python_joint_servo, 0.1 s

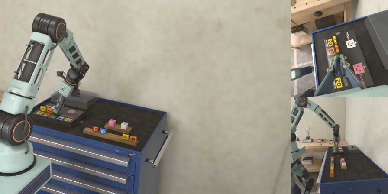R joints 9 29 14 106 27 48 -106, 507 136 1019, 1 45 -90, 100 0 1, 7. Torso joints 412. Base. Camera -683 -659 1700, 89 25 -39, 31 -95 9
arm.servo_j([0.164, 0.506, 0.237, 1.843, 0.475, 0.837, -1.852])
arm.gripper.move(0.007)
torso.move(0.412)
base.move(0.000, 0.000, 0.000)

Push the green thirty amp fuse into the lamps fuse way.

arm.servo_j([0.160, 0.537, 0.236, 1.843, 0.472, 0.808, -1.856])
arm.gripper.move(0.000)
